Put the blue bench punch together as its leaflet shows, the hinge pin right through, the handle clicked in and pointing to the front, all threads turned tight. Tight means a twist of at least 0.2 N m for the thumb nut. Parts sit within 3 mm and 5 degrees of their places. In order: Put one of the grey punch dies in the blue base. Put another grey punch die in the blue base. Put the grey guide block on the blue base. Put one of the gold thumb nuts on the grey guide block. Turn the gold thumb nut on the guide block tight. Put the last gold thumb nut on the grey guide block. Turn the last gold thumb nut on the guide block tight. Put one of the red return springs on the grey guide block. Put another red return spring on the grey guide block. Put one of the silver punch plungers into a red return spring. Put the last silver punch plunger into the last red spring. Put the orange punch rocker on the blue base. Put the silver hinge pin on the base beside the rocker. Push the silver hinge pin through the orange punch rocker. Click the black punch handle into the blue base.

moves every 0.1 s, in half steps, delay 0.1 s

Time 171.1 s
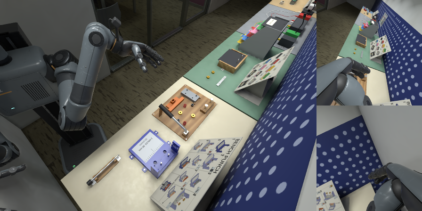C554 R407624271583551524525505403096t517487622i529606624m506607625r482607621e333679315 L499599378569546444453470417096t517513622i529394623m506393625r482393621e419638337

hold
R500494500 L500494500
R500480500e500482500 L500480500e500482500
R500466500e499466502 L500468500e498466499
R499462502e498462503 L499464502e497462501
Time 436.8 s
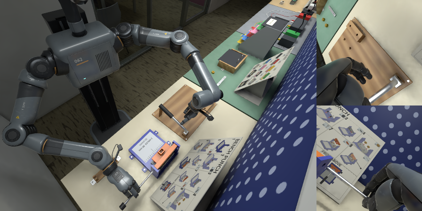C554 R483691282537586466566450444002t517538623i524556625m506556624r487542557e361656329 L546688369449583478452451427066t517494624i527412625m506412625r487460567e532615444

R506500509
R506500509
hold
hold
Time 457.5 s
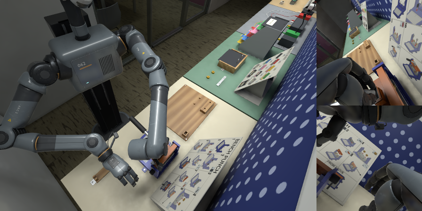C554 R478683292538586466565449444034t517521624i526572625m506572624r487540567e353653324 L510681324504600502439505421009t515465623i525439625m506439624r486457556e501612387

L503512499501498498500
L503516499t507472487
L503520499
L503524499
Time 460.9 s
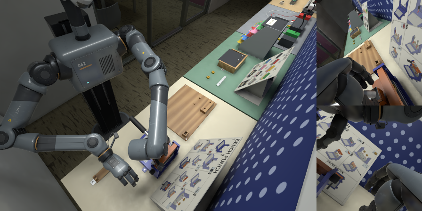C554 R479683292538586466565449444034t517521624i526572625m506572624r487540567e353653324 L511680324505600503440505420032t517477623i526429625m506427624r487460565e500612387

L500488500r500500502
L500466500r500500501
L503446509496502502500
L508438524489504505500e546432535
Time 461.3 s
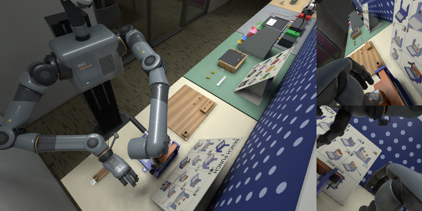C554 R479683292538586466565449444034t517521624i526572625m506572624r487540567e353653324 L511676324505600502440505420032t517477624i526429625m506429624r487460567e501610387

L517444543481506507500e565410562
L524456561476508511500e582420587
L525468574472508513500e589442609
L525470574471510515500
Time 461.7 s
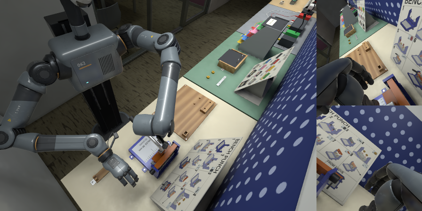C554 R478683292538586466565449444034t517521624i526572625m506572624r487540567e353652324 L514665334499599487436490424032t517477624i526429625m506429624r487460567e514594400

L525472574471510515500
L524470573470510514500
L524472573470510514500
L523472570472510513500
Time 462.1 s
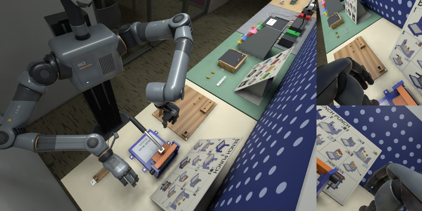C554 R479683292538586466565449444034t517521624i526572625m506572624r487540567e354652324 L519658349488593465432466434032t517477624i526429625m506429624r487460567e529587427

L523476560476510511500
L517482547482508510500
L510490528488504507500
L504496512
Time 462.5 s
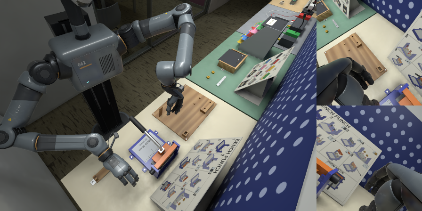C554 R479683292538586466565449444034t517521624i526572625m506572624r487540567e354652324 L523653361479584451432451446032t517477624i526429625m506429624r487460567e534587453

hold
L499500497
L501500498500500500500
hold
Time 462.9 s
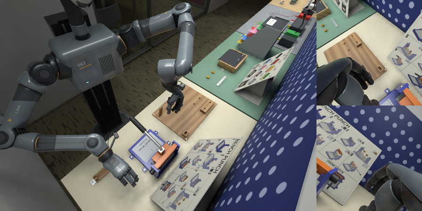C554 R478683292538586466565449444034t517521624i526572625m506572624r487540567e353652324 L523653361478584450432450446032t517477624i526429625m506429624r487460567e534587456

hold
hold
hold
hold
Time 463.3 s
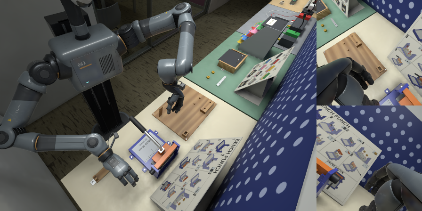C554 R479683292538586466565449444034t517521624i526572625m506572624r487540567e353652324 L523653361478584450432450446032t517477624i526429625m506429624r487460567e534587456

hold
hold
hold
hold
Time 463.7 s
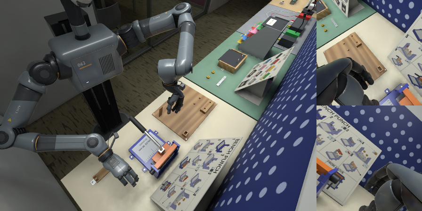C554 R479683292538586466565449444034t517521624i526572625m506572624r487540567e353652324 L523653361478584450432450446032t517477624i526429625m506429624r487460567e534587456

done
